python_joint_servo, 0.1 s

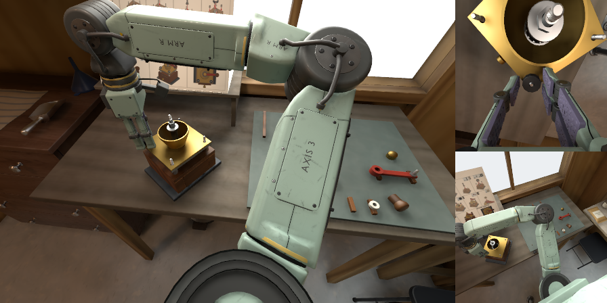R joints 23 116 -77 108 -61 94 162, 569 264 134, 0 0 -100, -96 -30 0, 34. Torso joints 619. Base. Camera 234 10 486, 66 9 -75, 13 -99 0
arm.servo_j([0.401, 2.018, -1.337, 1.892, -1.072, 1.635, 2.830])
arm.gripper.move(0.034)
torso.move(0.619)
base.move(0.000, 0.000, 0.000)

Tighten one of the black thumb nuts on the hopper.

arm.servo_j([0.393, 2.002, -1.327, 1.891, -1.083, 1.649, 2.739])
